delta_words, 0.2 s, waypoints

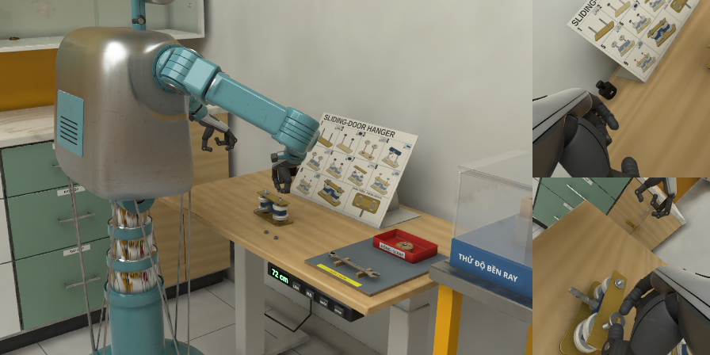R 47 654 1890, 0 100 -1, -37 1 93, 7, tips 18 31 107, 18 62 108, 6 45 63. L -161 607 2175, 0 100 0, -96 0 -29, 27, tips 16 -18 106, 17 -76 107, 6 -44 74. Base. Camera 749, 0 31 95, 100 0 0

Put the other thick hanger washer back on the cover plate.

R away 3 tipaway 0 close 7t500503498i501495498m500500501 L right 0t500500500i500499500m500500500 B500500500
